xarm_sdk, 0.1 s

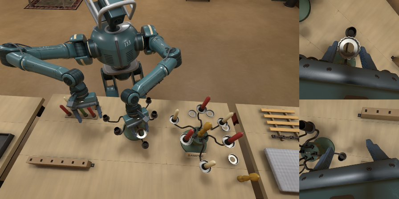R 489 -201 243, 42 0 -91, -1 -100 0, 85. L 604 20 191, 41 9 -91, 21 -98 0, 55. Base. Camera 851 -12 846, -54 16 -83, 27 96 1
right.set_servo_cartesian([488.6, -201.2, 242.8, -179.9, -25.0, -0.4])
right.set_gripper_position(657)
left.set_servo_cartesian([604.0, 20.2, 190.8, 180.0, -25.0, 11.9])
left.set_gripper_position(428)
base.move(0.0, 0.0, 0.0)

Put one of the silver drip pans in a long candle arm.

right.set_servo_cartesian([488.4, -201.3, 242.9, -179.8, -25.0, -0.5])
left.set_servo_cartesian([606.3, 22.2, 183.2, 180.0, -25.3, 12.0])
left.set_gripper_position(378)
